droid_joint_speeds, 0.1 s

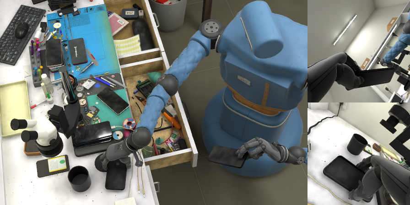R joints 105 9 -46 35 14 -94 72, 844 -301 21, 5 3 -100, 47 -88 0, 72, tips 17 3 123, 28 92 125, 6 92 125, -14 43 56. L joints 60 51 -34 124 39 -3 8, 630 116 175, 77 -61 -20, 7 39 -92, 3, tips 17 -36 123, 24 -55 125, 6 -56 124, -14 -43 56. Torso joints 85. Camera 1419 277 1709, -45 -30 -84, -52 85 -3

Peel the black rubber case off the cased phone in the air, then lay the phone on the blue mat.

[-0.04, 0.02, 0.00, 0.03, -0.01, 0.02, 0.01, 0.40, 0.000, 0.000, 0.000, 0.000, 0.000, 0.000, 0.000, 0.000, 0.000, 0.000, 0.000, 0.000, 0.00, 0.00, 0.00, 0.00, 0.00, 0.00, 0.00, 1.00, 0.000, 0.000, 0.000, 0.000, 0.000, 0.000, 0.000, 0.000, 0.000, 0.000, 0.000, 0.000, 0.000]
